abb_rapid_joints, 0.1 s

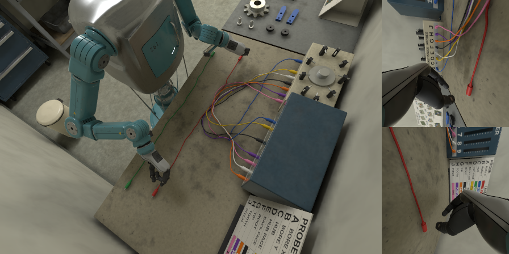R joints -13 44 8 130 -2 -74 2, 396 -482 70, 9 -70 -71, 99 10 3, 10, tips 15 29 125, 15 65 125, 7 43 74. L joints 8 12 -31 130 -41 -97 -5, 410 249 66, 12 70 -71, -99 14 -4, 10, tips 15 -29 124, 15 -65 125, 6 -43 74. Torso joints 333. Base. Camera 637 -437 821, -30 26 -92, 85 51 -13
T_ROB_R: MoveAbsJ [-13.2,44.2,8.3,130.4,-2.0,-74.5,2.3], vmax, fine, tool0;
T_ROB_R: g_MoveTo 10.3;
T_ROB_R: Set_thumb [15.4,28.7,124.6];
T_ROB_R: Set_index [15.1,64.8,125.3];
T_ROB_R: Set_middle [6.6,43.2,73.8];
T_ROB_L: MoveAbsJ [7.7,12.2,-31.5,130.5,-40.7,-96.7,-4.6], vmax, fine, tool0;
T_ROB_L: g_MoveTo 10.2;
T_ROB_L: Set_thumb [15.0,-28.9,124.0];
T_ROB_L: Set_index [15.3,-65.3,125.3];
T_ROB_L: Set_middle [6.2,-43.0,74.1];
Set_torso [333.4];
Set_base [0.0,0.0,0.0];

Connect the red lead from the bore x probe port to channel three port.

T_ROB_R: MoveAbsJ [-13.9,42.7,10.2,125.6,-4.6,-72.7,4.3], vmax, fine, tool0;
T_ROB_R: Set_thumb [15.4,28.4,124.6];
T_ROB_R: Set_index [14.8,65.0,125.2];
T_ROB_R: Set_middle [6.6,43.3,73.4];
T_ROB_L: MoveAbsJ [7.7,9.9,-33.6,126.7,-45.9,-99.1,0.1], vmax, fine, tool0;
T_ROB_L: g_MoveTo 10.5;
T_ROB_L: Set_thumb [15.2,-29.0,124.0];
T_ROB_L: Set_index [14.8,-65.7,125.2];
T_ROB_L: Set_middle [6.1,-43.1,74.3];
Set_base [0.3,0.0,0.0];
